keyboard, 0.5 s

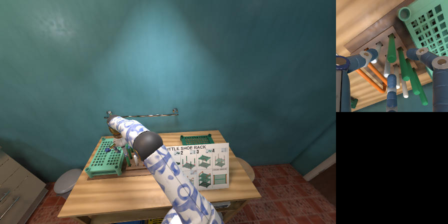R -285 629 467, 0 100 0, -53 0 85, 55, tips 0 -35 147, 31 18 147, -31 18 147. Base. Camera 826, 0 56 83, 100 0 0

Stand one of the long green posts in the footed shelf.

> f30 w1 x42 thumb 0 16 0 index -13 -8 0 middle 13 -8 0
